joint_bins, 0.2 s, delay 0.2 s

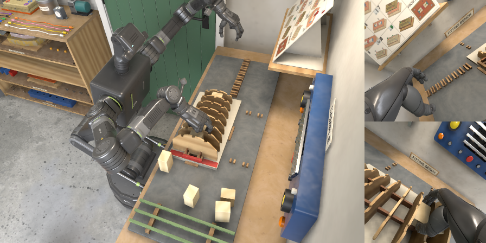R joints 130 45 -92 121 -98 82 -100, 474 -118 136, 0 9 -100, 100 0 0, 53, tips 16 13 125, 24 81 126, 7 81 125, -10 42 56, -22 42 51. L joints 141 74 -86 102 91 -98 27, 452 400 242, -2 3 -100, -100 0 2, 62, tips 15 -8 124, 24 -85 126, 7 -85 126, -10 -40 66, -21 -39 59. Torso joints 160. Base. Camera 755 -819 1071, -30 58 -76, 92 37 -8

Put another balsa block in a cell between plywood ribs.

136 125 135 117 140 136 119 179 128 127 128 128 129 128 128 129 128 128 128 131 128 127 131 128 128 128 128 128 128 128 166 128 128 128 128 128 128 128 128 128 128 128 128 128 128 128 128 128 128 128
